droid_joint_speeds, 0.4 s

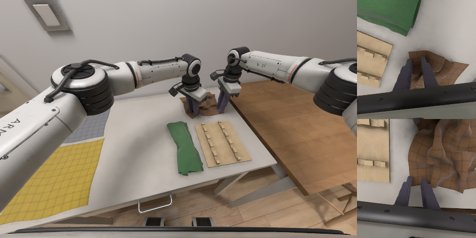R joints 93 22 -105 49 -79 81 -71, 619 -223 826, 0 0 -100, 99 13 0, 24. L joints 91 -6 -102 47 98 -70 6, 590 -76 829, 14 -15 -98, 73 69 0, 24. Torso joints 294. Base. Head 0 48. Camera 149 0 1261, 67 0 -74, 0 -100 0

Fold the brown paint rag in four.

[-0.05, -0.01, 0.00, -0.02, -0.01, -0.04, 0.00, 0.81, -0.05, -0.03, -0.01, -0.06, -0.01, -0.01, -0.04, 0.82, 0.000, 0.000, 0.000, 0.000, 0.00, 0.00]
